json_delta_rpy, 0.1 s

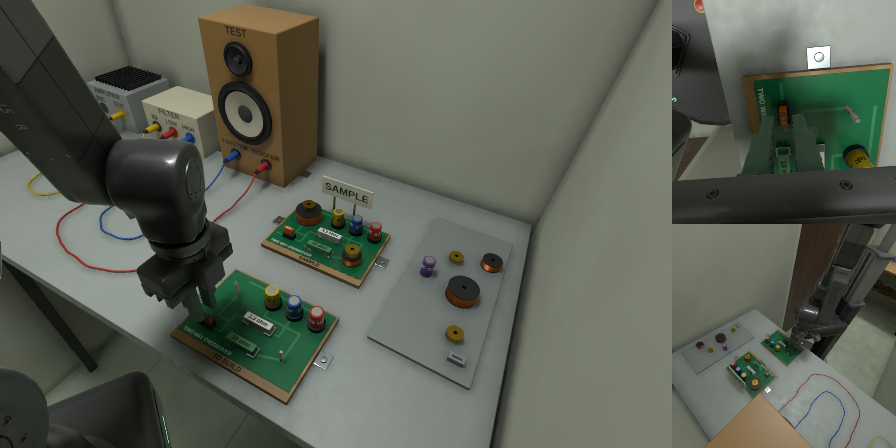R 255 192 857, 0 0 -100, 85 53 0, 15. Base. Camera 243 -175 1310, 40 64 -66, 87 -50 5

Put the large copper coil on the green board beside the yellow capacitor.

{"arm": {"position": {"x": 12.6, "y": -4.7, "z": 12.6}, "rotation": {"roll": 0.2, "pitch": -0.1, "yaw": 1.0}}}
